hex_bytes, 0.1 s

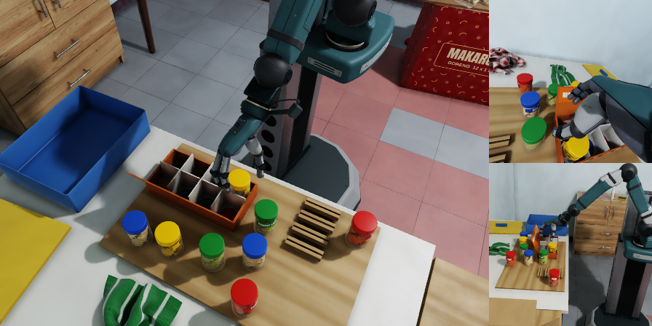R 1 687 491, 17 90 -39, -88 -4 -46, 65, tips 15 7 125, 21 87 126, 4 87 126. Base. Camera 1632, 0 79 61, 100 0 0

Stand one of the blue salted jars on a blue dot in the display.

8EC8568698267F27A351C800800800800800800800800800800800800
